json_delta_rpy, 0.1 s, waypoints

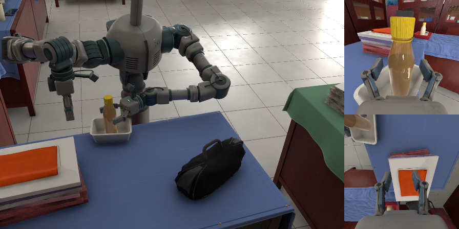R 479 -438 273, 0 0 -100, 98 -21 0, 52. L 339 -268 106, 19 -98 -4, -98 -19 -1, 88. Base. Camera 1418 -605 922, -70 42 -59, 49 87 3

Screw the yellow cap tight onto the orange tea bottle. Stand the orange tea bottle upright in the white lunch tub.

{"right": {"position": {"x": 0.2, "y": 0.1, "z": -0.2}, "rotation": {"roll": 0.3, "pitch": -0.3, "yaw": 0.2}}, "left": {"position": {"x": 0.8, "y": 0.1, "z": 0.9}, "rotation": {"roll": 0.0, "pitch": -0.3, "yaw": 0.0}}, "base": {"forward": 0.0, "left": -0.3, "turn_left": 0.0}}
